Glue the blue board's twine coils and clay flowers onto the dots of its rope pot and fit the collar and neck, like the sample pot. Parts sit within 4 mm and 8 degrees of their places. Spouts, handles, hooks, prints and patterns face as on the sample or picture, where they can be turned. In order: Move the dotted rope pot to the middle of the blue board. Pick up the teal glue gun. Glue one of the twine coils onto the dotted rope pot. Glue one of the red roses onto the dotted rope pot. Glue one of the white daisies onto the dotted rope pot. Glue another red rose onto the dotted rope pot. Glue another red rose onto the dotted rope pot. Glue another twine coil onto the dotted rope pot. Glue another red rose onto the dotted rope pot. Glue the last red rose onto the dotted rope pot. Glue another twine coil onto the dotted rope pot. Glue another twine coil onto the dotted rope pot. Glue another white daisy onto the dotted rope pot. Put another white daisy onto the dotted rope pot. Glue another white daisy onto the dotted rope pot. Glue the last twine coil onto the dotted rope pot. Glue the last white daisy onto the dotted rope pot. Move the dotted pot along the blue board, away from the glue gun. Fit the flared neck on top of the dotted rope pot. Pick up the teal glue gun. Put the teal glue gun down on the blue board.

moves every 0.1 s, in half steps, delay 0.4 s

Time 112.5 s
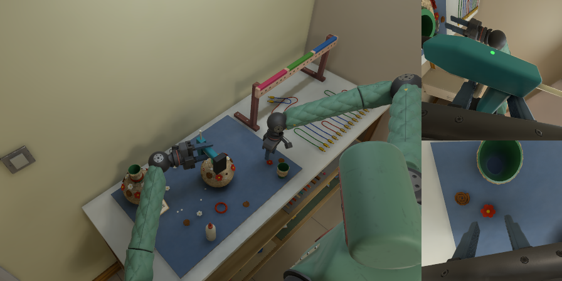C549 R563812492495600496440494421044e682708484 L496757459596500527496401514049e435780319

hold
hold
hold
hold
R499496497
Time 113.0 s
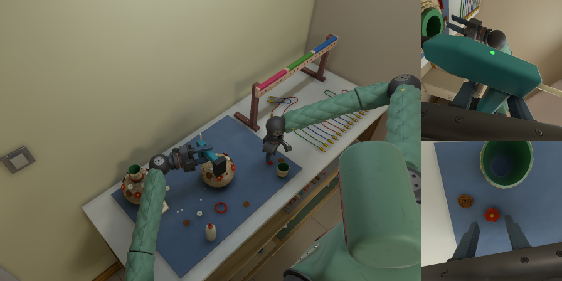C549 R564815492500600500440500420044e680709485 L496761458596500527496401514049e435782318

R499496497
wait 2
R499528497 L502522496
R499554497500500500497e467518512 L501546498
R501554498 L501548498
R500528500 L498524499
R502510496500500500497
R500500496
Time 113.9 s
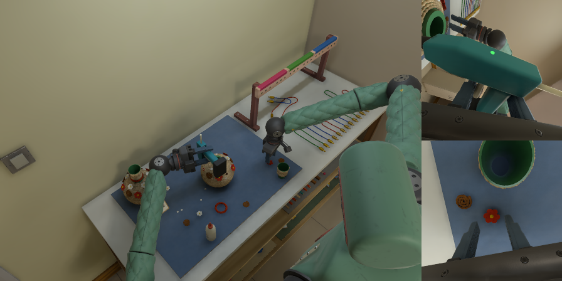C549 R564817492500600500440500420044e679709485 L496762458596500527496401514049e436782318

hold
R499496497502500501497 L500496496498500499494
L499498497
R501498498500500500497
hold
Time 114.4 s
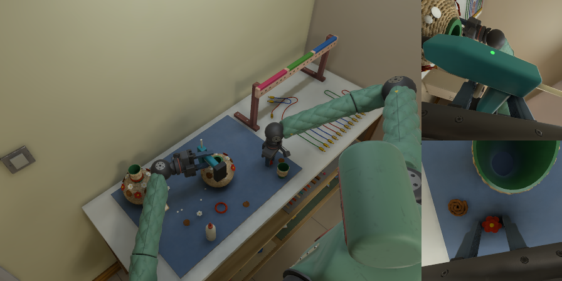C549 R564825492500600499440500420038e676712486 L497769458596500527496401514049e438785317

R500496496500500500497
hold
R499492497 L500496496502500501503
R497480496501500498500
R495466493503502495500
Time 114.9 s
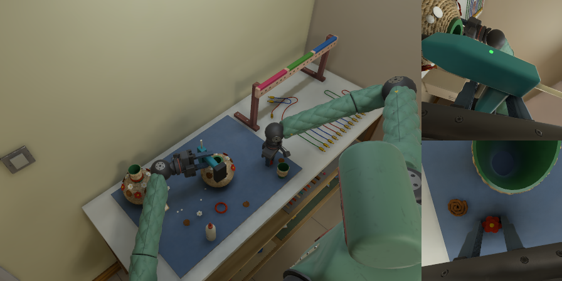C549 R564826492500600500440500420030e676712486 L496770458596500527496401515045e438785317

R483448480507506490496
R469434469512510486500 L500494496
R454422459516512481500e423486529 L497484487
R441420453518512478509e400484535 L496474476
R434424449516514477509e379482536 L491466455
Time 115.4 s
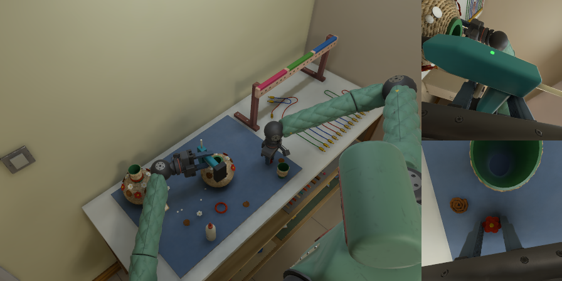C549 R563821491502600501439502421030e676711486 L496770458596500527496401514049e438785317

R431428450516514477509 L488468436
R427430450516514477509 L486470417e477494435
R424436451516514477509 L485476405e476496423
R420442453518514478509 L481480399e478494415
R415444455519514476509e336478505 L481484394499500497500e482494411
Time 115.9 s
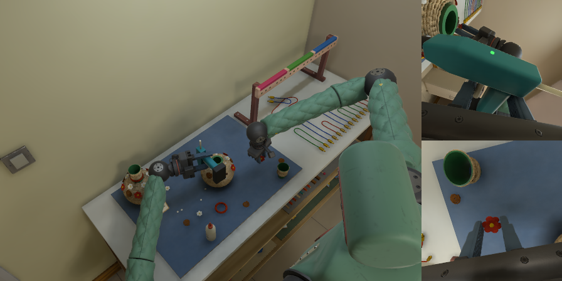C549 R550803480520597513433524430030e659707492 L495765452596500527496401514049e436784313

R410450457517514475509e323454496 L483486395e485492410
R405458457516514477509e312434482 L483490395
R403466462518514478509e318436469 L482490397
R404474468517514479509e334468461 L482490402e494482414
R400484472517514479509 L485490405
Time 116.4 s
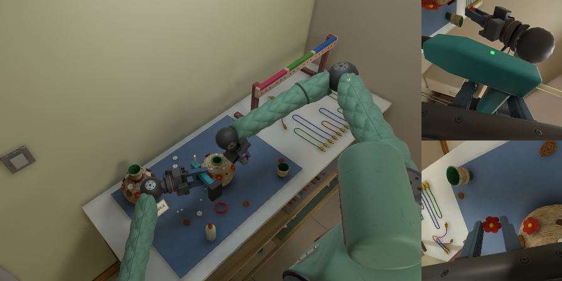C549 R529788469542588524432547444030e624701497 L491760427596500528495401515049e429782290

R402496477517514479509 L488490416
R403516483516512477509e342504432 L493496434
R404522490515512479509e344502422 L495494453
R412532496516512481509e353502415 L498494472
R428544502515512483509e359504407
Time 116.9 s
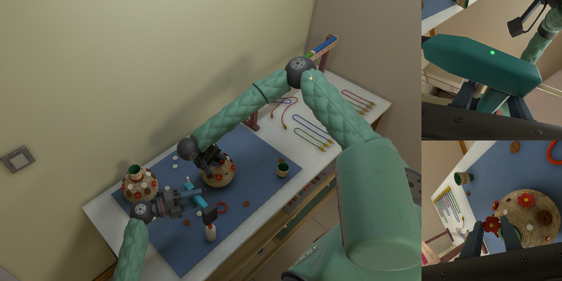C549 R506781461559575529437566459030e581689490 L487758404596499528495401515049e427777265

R453542510513508487509e390510420
R474538512509506491509e430534447
R495524511504504496509e466536474
R502508505501502498509e482528487
R504500500500500500509e487516489
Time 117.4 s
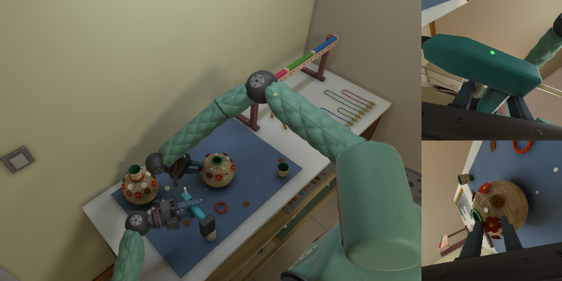C549 R481790459577556530449583478030e545688471 L485758393596499527495401515049e427774253

R503496499500500500509e489514490
R503496499500500500509
R503498499500500500509
R502496501500500500509
R504498500500500500509
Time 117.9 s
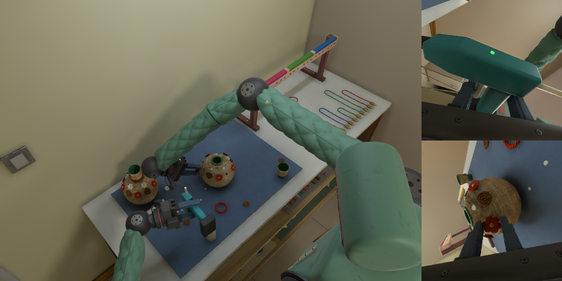C549 R479795460580553530451585481030e537691465 L485758394596499527495401515049e427774253

R504498500500500500509
R504498500500500500509
R503496499500500500509
R504496500500500500509
R506496501500500500509 L505498503
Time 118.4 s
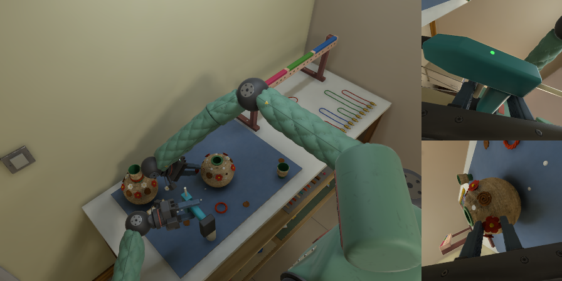C549 R478794460580552530451585481030e537691464 L485758394596499527495401515049e426775254

R505498503500500500509
R504498502500500500509
R504498500500500500509
R503496499501500503509
R506498501501500503509
R515506510500498500509
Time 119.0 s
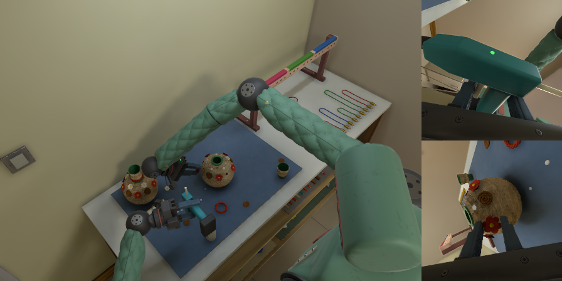C549 R479794461580552530451585481030e537691465 L485758394596499527495401515049e426775254

R524514514500498500509
R524514514500498500509
R521510508500500500509
R518508504500500500509
R516504504500500500509
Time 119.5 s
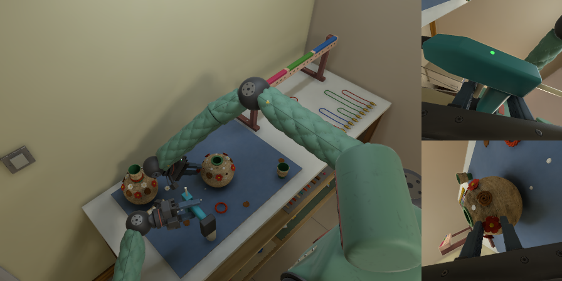C549 R480796462580552531451585481030e538691465 L485758394596499527495401515049e426775254

R510500503500500500509
R506500501500500500510
R504500500499500502506
hold
hold
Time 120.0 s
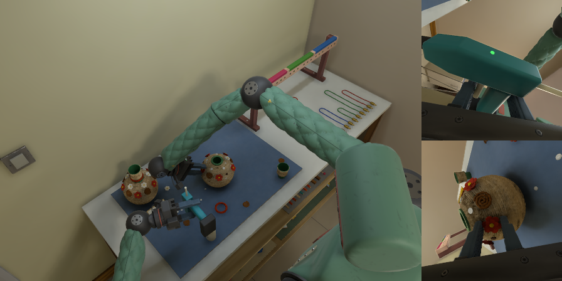C549 R484798464579552531451585481030e540692468 L485758394596499527495401515049e426775254

R503494499
hold
R503492499
hold
hold
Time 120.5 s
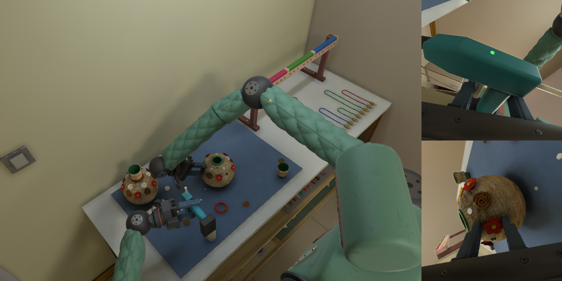C549 R485799464579553531451585481036e541692468 L485758394596499527495401515049e426775254

hold
hold
L503496499
R503498499
hold
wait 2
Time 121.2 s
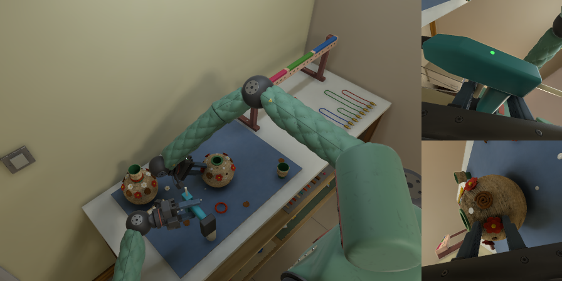C549 R485798464579553531451585481036e541692468 L485758394596499527495401515049e426775254

R503498499
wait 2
R502498501
R500498500
R497496496
R492492494
R487486494
R487484491
R490480488500500504500
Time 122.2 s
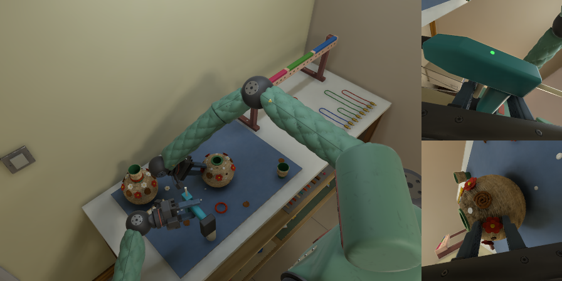C549 R484798464579553531451585481036e541692468 L485758394596499527495401515049e426775254

R501476480501500512500
R522468473500502522500
R545466464499502529500
R567468460498504535500
R582480456499504538508 L504496504
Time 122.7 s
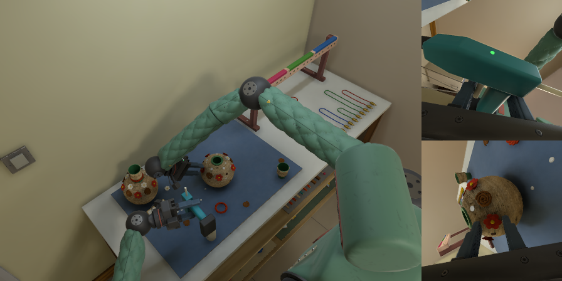C549 R481796462579553531450585481036e539691466 L485758394596499527495401515049e426775254

R589490457498504539500 L505496516
R590502458498504539500 L507494535
R590514460497504541500 L510494556
R588524463498504539500e598502540 L512494573e500516585
R584534466498504539500e592514535 L517490587
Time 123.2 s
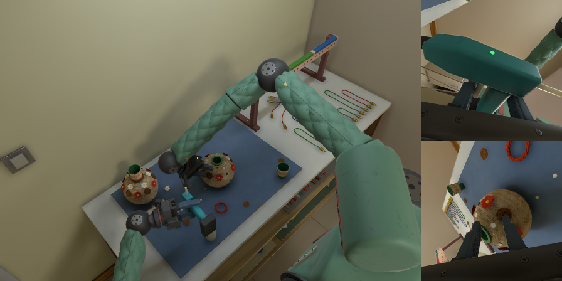C549 R491789454565570530432571481036e557679477 L485758394596499527495401515049e426775254

R581546464498504539500e594528536 L517490596
R574558468498502539500e598558536 L518490598
R565564472498502539500e608592534 L518490598
R551568479498502535500e599600525 L517492596
R540566482499502533500e583590517 L518494598
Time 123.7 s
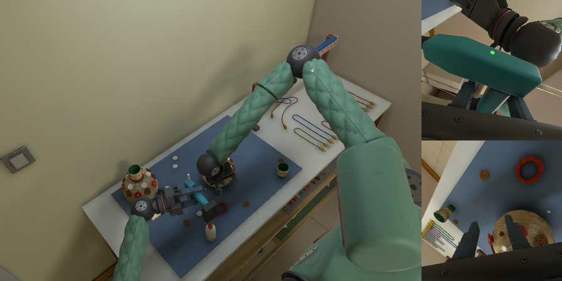C549 R515793444534590528410540483044e584676489 L487757409596499527495401515049e426778270

R526554488498502526500e568580507 L517494600
R513532493500502518500e555566503 L514488597e523492606
R507520495e531548500 L515500595e527496603
L514498592e530490600
L513508585e530496591
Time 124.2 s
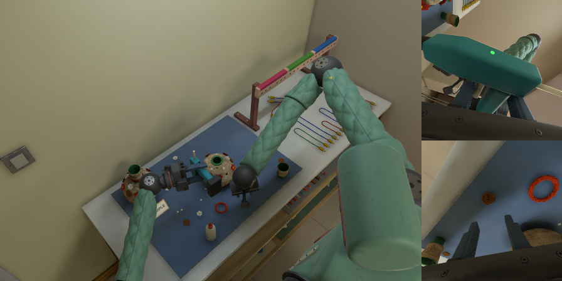C549 R530811437504597526401508485044e609696496 L492756435596499527495401515049e429781297

L512514571
L508520551
L505520530
L501510512
hold
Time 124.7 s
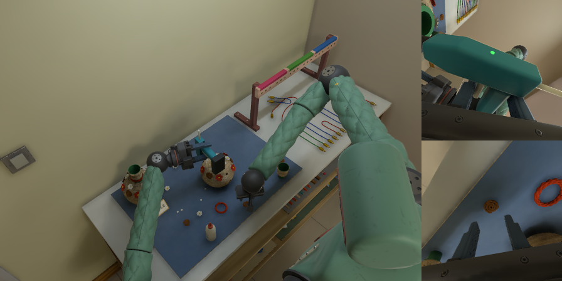C549 R531815437496597526401500486044e616704497 L495756460596499527495401515049e435780321

hold
hold
hold
hold
R497500496 L498496495
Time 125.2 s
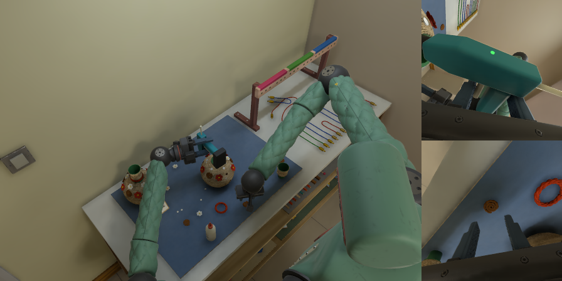C549 R531815437496597526401500486044e616704497 L496761468596499527495401515049e438780328

hold
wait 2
R499528497 L499522497
R499554497500500500497 L499544497
R499554497e484536496 L499546497
R499528497e489514499 L499524497
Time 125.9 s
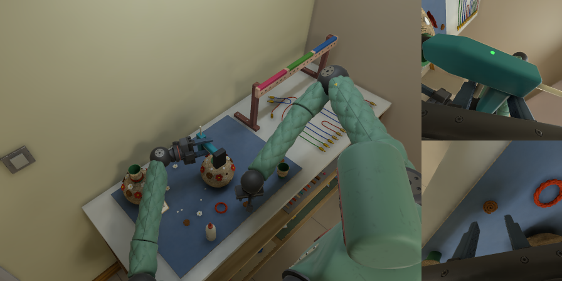C549 R531816437497597526401500486044e616705497 L496761468596499527495401515049e438780327

R499510497500500500497 L502508496
hold
hold
R499498497502500501497 L499496497500500500495
R499498497
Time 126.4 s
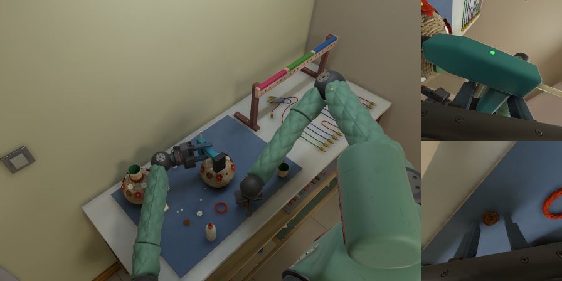C549 R531825437497597526401500486041e614710496 L496769468596499527495401515049e441783327

R501498498500500500497 L499496497
hold
R502496496500500500497
R500496496
hold
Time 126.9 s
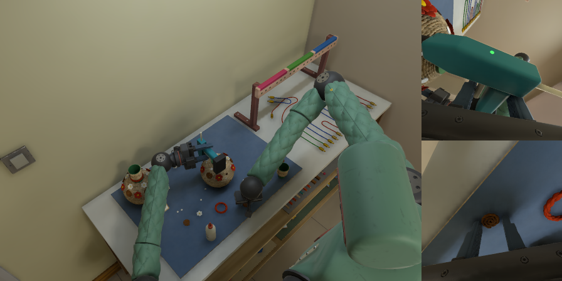C549 R531826436496596526401500486035e613711496 L496769468596499527495401515045e441783327

R499498497500500500496 L499496497501500498503
R501498498500500500509
hold
L501494494
L500486487500500500497
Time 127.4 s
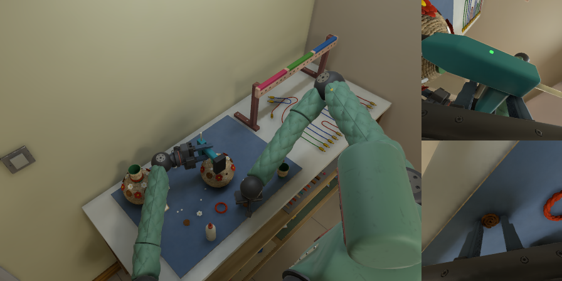C549 R531825436496597526401500486031e614711496 L496769468596499527495401515045e441783327

R499494497500500500509 L498476477
R497482496501500498509 L495466457e479492474
R495470497500502496509 L494466436e473492455
R490462497499502493509 L490470417
R486462497499504488509 L491476406500500500500
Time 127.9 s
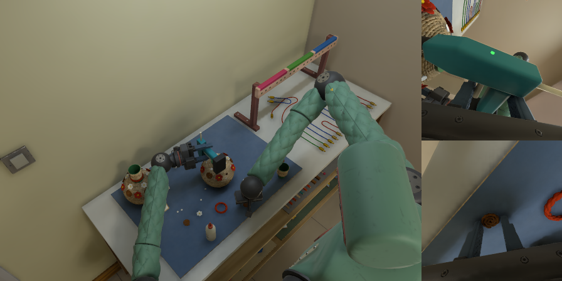C549 R531825436496597525401500486031e614711496 L496768467596499527495401515048e441784326

R483466498500504487509 L489482401
R480466499500504487509e457476496 L490484399
R478466500500504487509e455476495 L489488401
R477466502500506487509e458480495 L490488399
R475466501500506487509e456482494 L489490401
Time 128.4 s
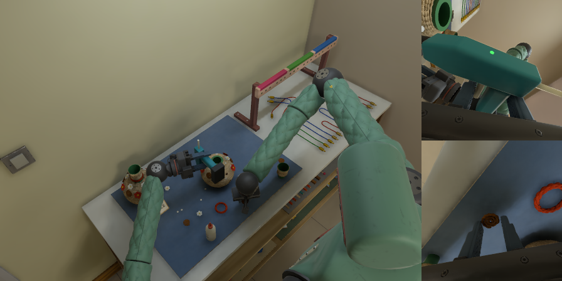C549 R529818436503597525401506488032e611707496 L494761448596499528495401515048e434783311

R474466503500504487509 L491490402
R471466504498504486509 L493494407e489492419
R468462506499506484509 L491488415e490484426
R465464507499506484509 L495492435e496488446
R464464509499506484509 L499496453e498494463
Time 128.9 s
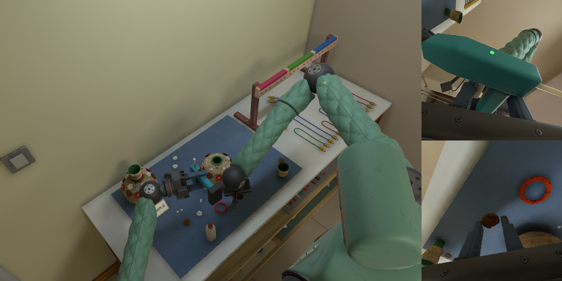C549 R522810437515596524402517492032e601700495 L491759423596499528495401514048e429781286

R462462512500506482509 L500494478
R462464514498508481509 L502496492
R456462516499508479509
R453464519499508479509
R449464521500508478509
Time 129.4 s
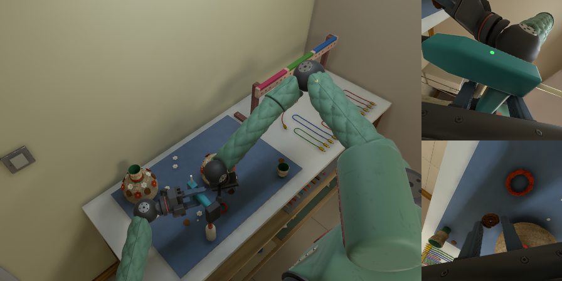C549 R514802438528593522405530496032e590695493 L489758406596499528495401515048e427779267

R446464527500508478509
R441466533499508475509
R439470541499510475509
R439478550498510472509e412494456
R440486557498510472509e402486446
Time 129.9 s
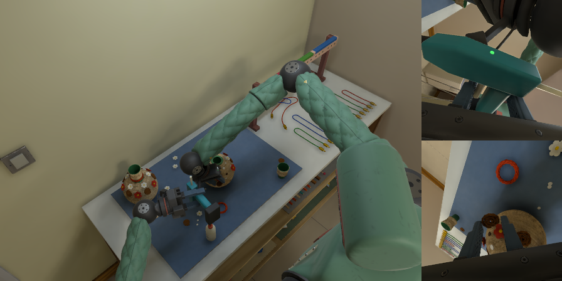C549 R500792444549585519413549503032e577692488 L489758405596499527495401514048e427778266

R438496565499510470509e402508442
R446508571499510470509e401532439
R461522572499510470509e406540437 Le502504510
R477524569500508473509e420550442
R497530555500506478509e440560454
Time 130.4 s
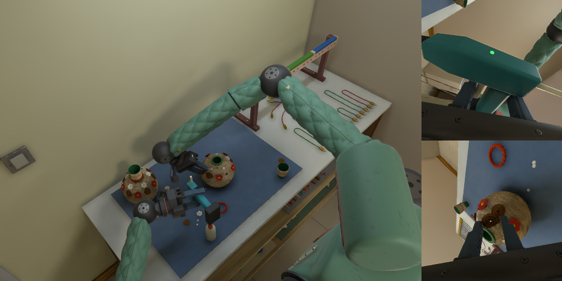C549 R484787456570571511428569509032e557689479 L489758405596499527495401514048e427778266

R508522538501504485509e458538463
R512514520501502494509e468526475
R508502506501500498509e474520480
R505500498500500500509
R503494499500500500509
